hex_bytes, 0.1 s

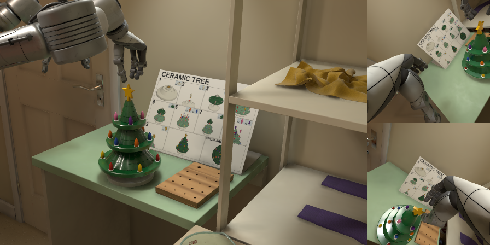R -153 321 1200, 0 100 0, 57 0 82, 29, tips 15 28 134, 26 73 135, 7 74 135, -11 43 71. L -377 338 1347, 0 100 -1, -83 0 -55, 104, tips 8 17 129, 25 -119 131, 7 -120 132, -12 -121 128. Base. Camera 655, 1 36 93, 100 -2 0

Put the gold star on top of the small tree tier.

75D7657B4800800800B7B800800800800800800800800800800800800800800800800800800000800800800800800800800800800800800800800800800
